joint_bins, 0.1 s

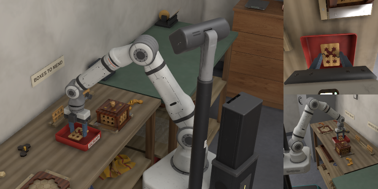R joints -27 26 106 1 48 101, 512 235 43, 0 1 -100, -96 -28 0, 57. Torso joints 432. Base. Camera -743 1175 1167, 58 -63 -51, -73 -68 1

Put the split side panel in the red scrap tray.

128 130 128 128 125 128 110 128 128 128 128
